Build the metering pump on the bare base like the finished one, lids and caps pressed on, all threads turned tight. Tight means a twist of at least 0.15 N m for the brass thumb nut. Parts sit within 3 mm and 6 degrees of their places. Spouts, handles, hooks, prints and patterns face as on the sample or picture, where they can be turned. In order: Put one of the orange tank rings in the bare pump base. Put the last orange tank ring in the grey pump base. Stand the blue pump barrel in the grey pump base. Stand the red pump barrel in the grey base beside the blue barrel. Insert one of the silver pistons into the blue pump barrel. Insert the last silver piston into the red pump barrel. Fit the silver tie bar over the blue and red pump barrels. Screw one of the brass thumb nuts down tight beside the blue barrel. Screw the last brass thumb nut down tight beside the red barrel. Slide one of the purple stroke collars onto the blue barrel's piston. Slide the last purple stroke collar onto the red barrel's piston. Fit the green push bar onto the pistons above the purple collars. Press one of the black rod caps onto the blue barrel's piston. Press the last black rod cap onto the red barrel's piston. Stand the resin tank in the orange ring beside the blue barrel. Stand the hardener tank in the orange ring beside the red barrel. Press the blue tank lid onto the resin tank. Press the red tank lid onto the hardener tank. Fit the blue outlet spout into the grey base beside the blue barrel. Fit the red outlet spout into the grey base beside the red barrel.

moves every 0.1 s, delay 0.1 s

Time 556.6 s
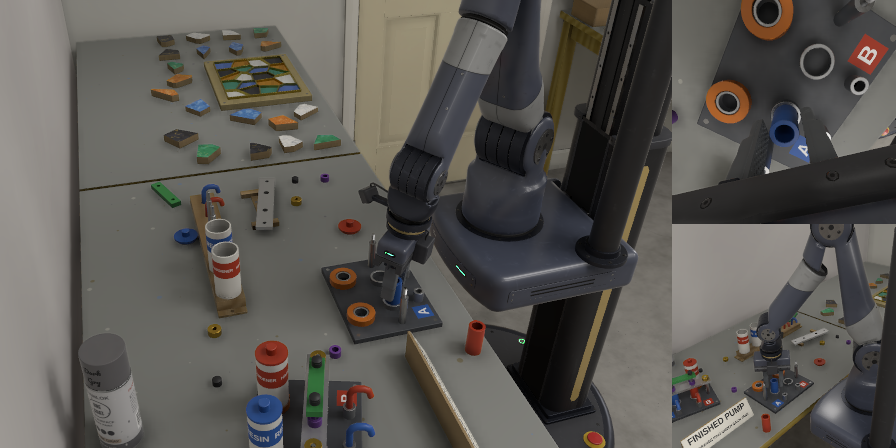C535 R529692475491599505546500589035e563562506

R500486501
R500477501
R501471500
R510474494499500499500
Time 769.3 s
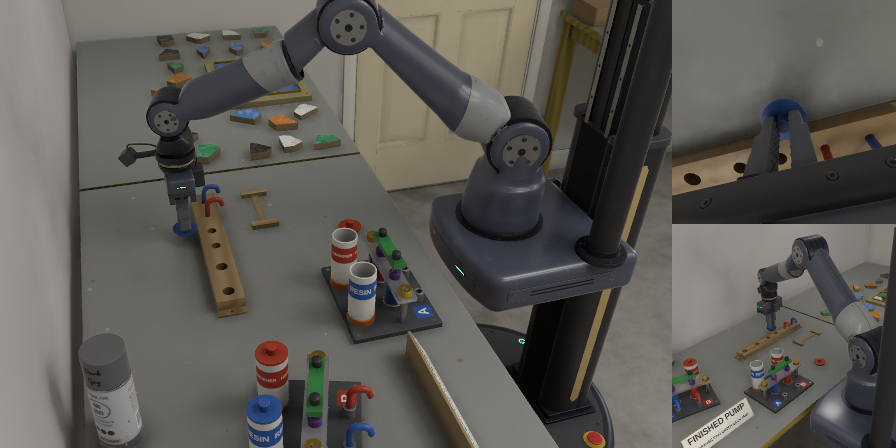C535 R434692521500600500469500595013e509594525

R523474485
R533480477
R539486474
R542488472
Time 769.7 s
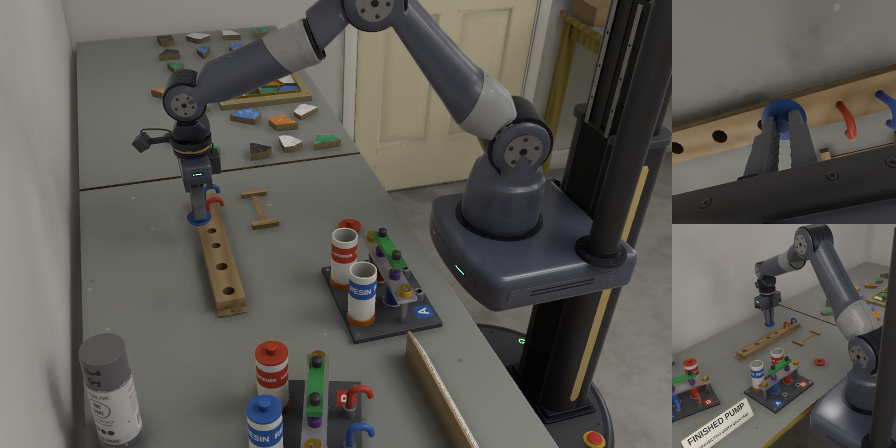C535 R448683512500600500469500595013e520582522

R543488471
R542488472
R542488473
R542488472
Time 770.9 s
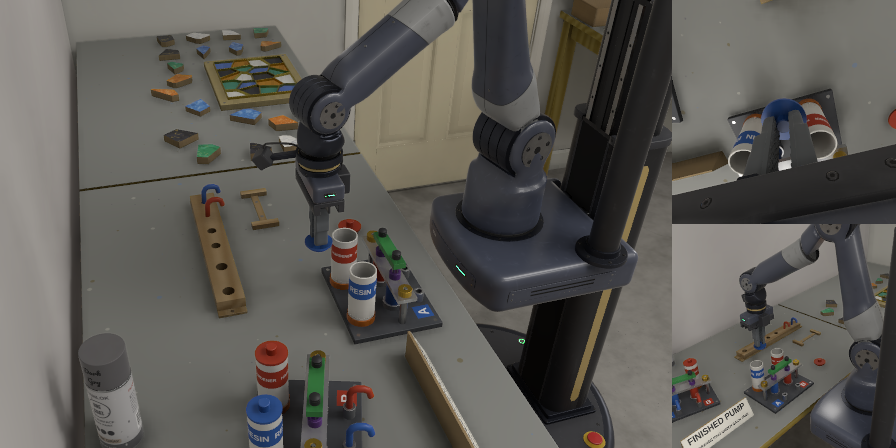C535 R503669476500600500469500595013e560561514

R538497474
R529502480
R518507489
R508506495
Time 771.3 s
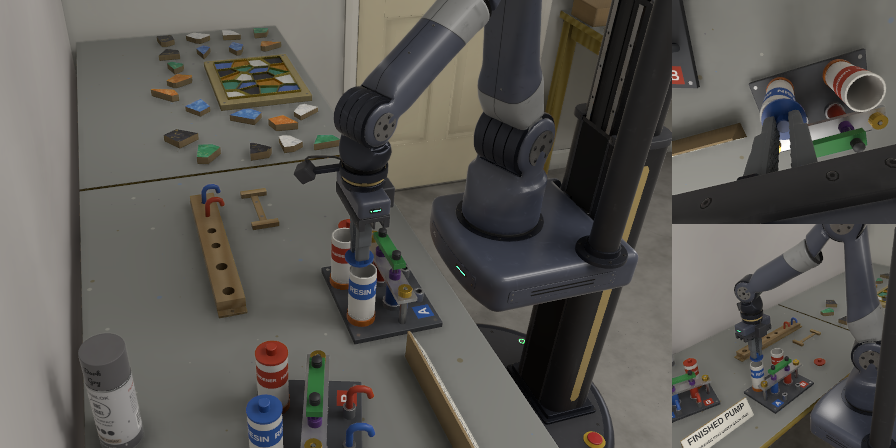C535 R516670467500600500469500595013e565560513

hold
hold
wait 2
R499500501
R499501502
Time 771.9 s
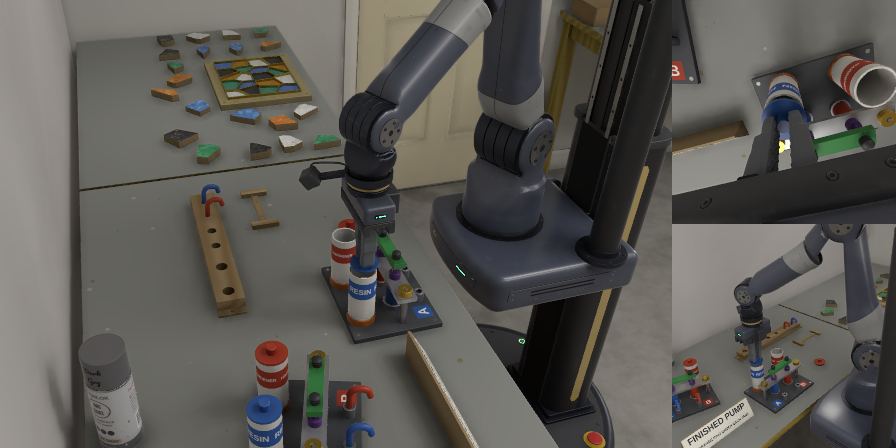C535 R517671467500600500469501595013e565560513

hold
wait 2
R500500500
R500502500
R500504500
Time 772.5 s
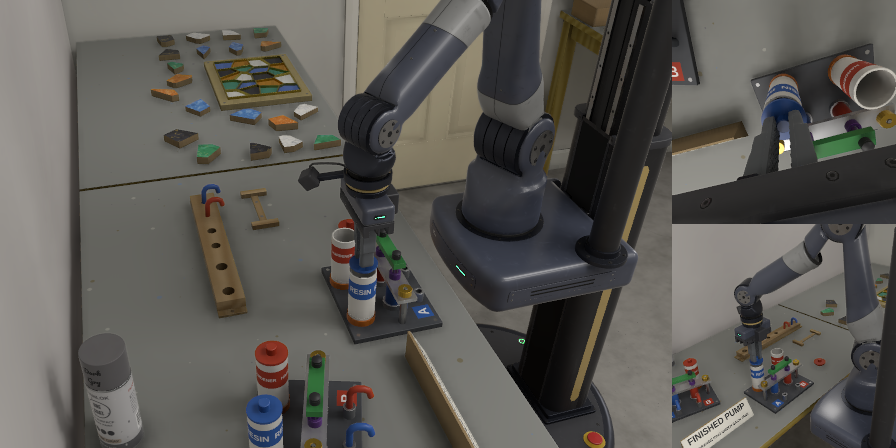C535 R516671467500600500469500595013e564560512

R500504501
R500504501
R500504501
hold
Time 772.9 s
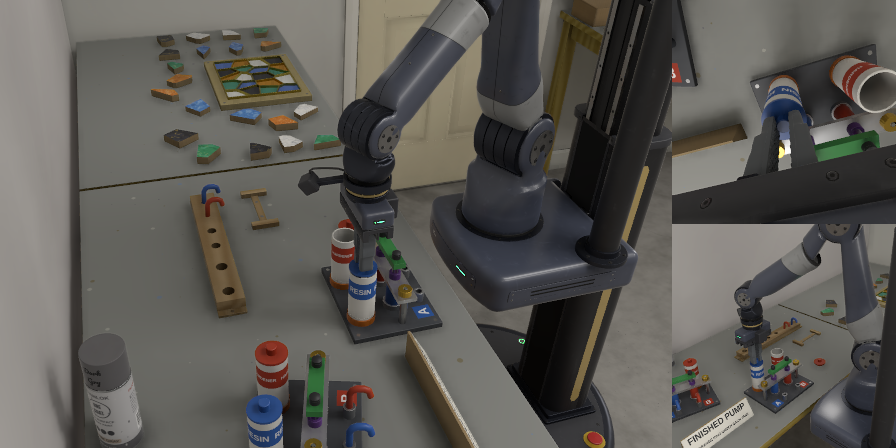C535 R516673467500600500469500595013e563560511

R500501501
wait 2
R501504501
R501506501
R501509501
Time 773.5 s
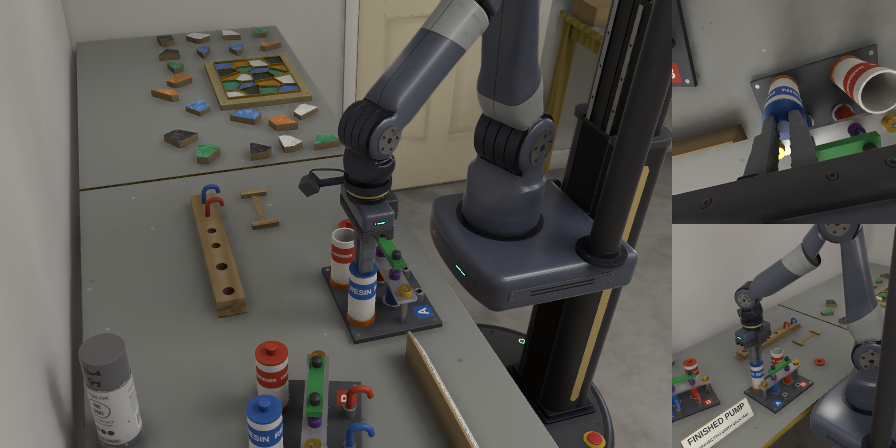C535 R517673467500600499469501595013e563560511

R501512501
R501515502
R501516502
hold
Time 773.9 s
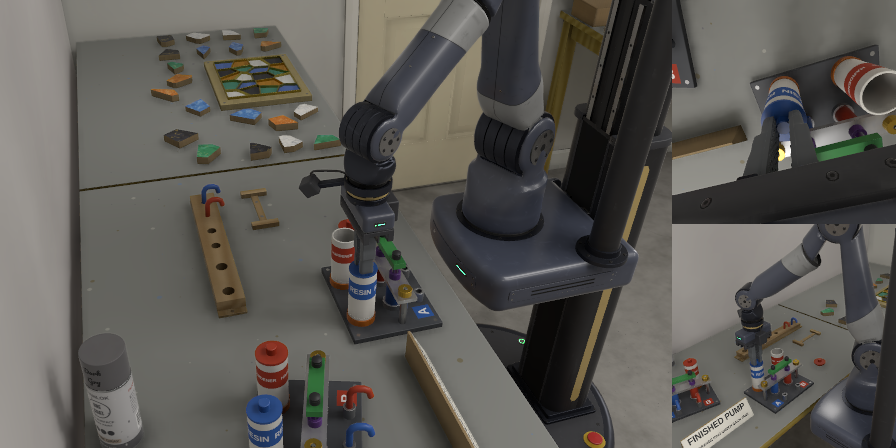C535 R517674467500600499469501595013e563560511

R501515502
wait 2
R501511502
R501508502
R500504501
R500501501500500499510
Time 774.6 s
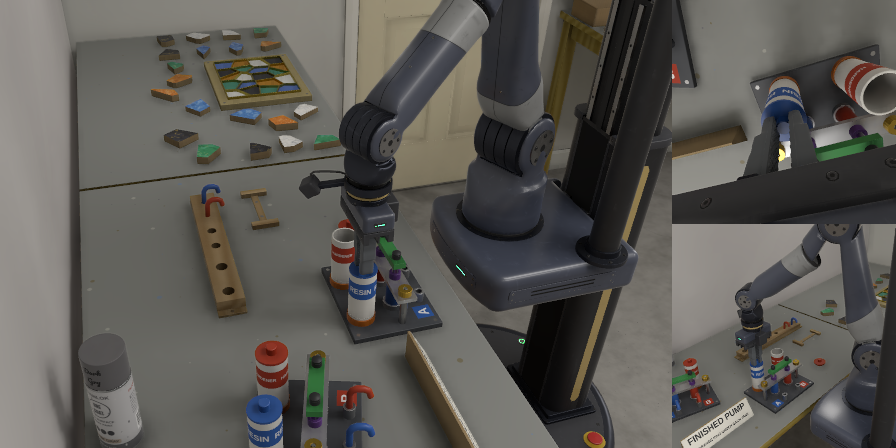C535 R517674467500600499469501595013e563561511

R500500501
hold
hold
hold
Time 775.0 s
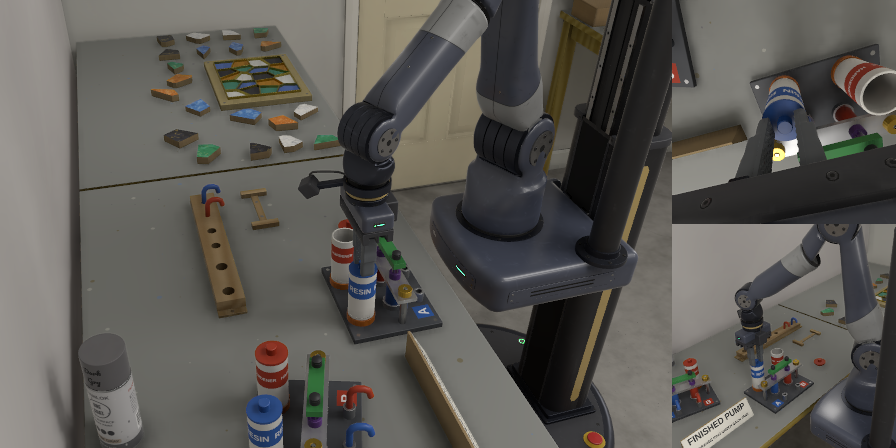C535 R516674467501600499469501595023e563561511

hold
R500489501
R500480504
R500480517
R499487533
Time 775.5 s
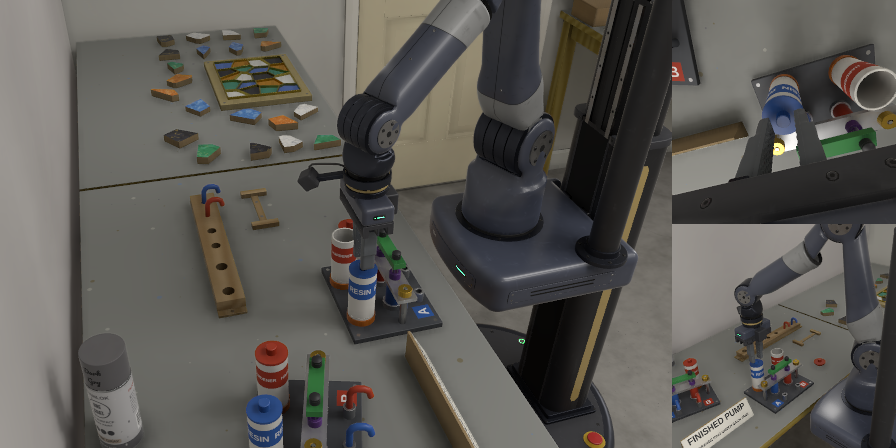C535 R516668470501600499469501595023e566559515

R497497545
R497506552501500500504
R498510554
R498512555
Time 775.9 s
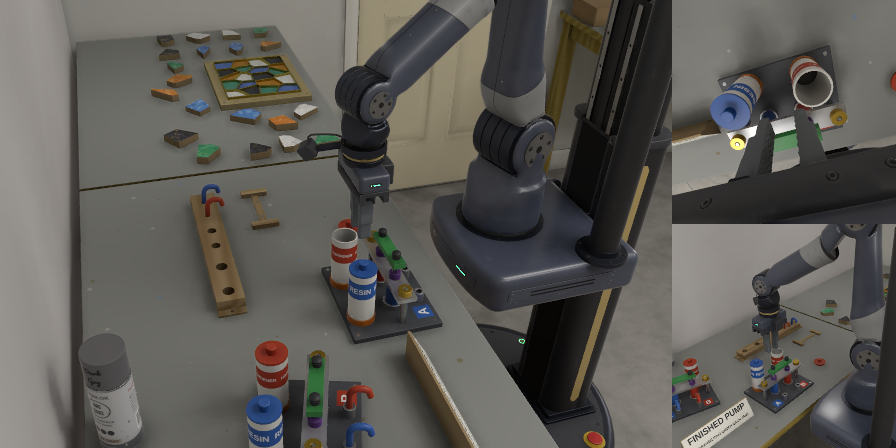C535 R515669491501600499469501595027e571557523

R497517553
R497522550
R498528547
R498532546
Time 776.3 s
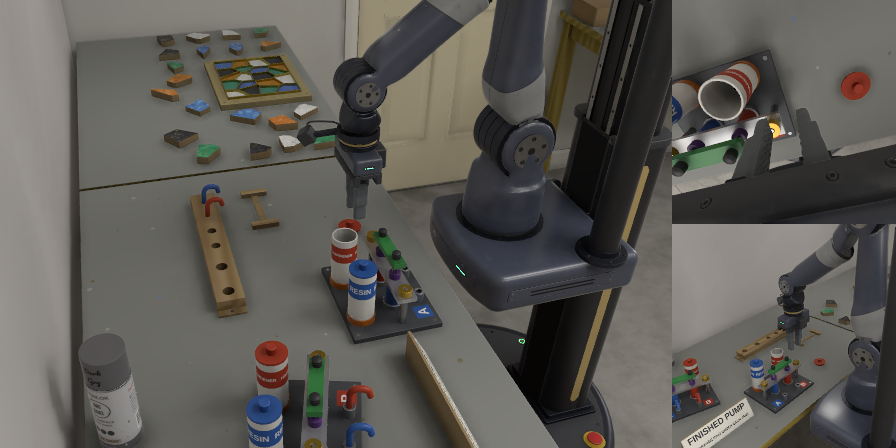C535 R513677510501600499469501595027e568558526

R498533544
R498531542
R498525534
R499518524501500501500
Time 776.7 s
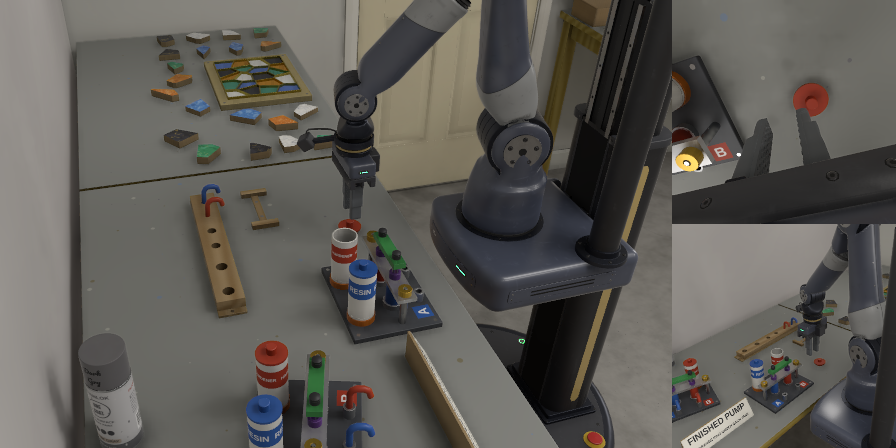C535 R512691529501600499469501595027e556561530

R499509512
hold
hold
R500500500
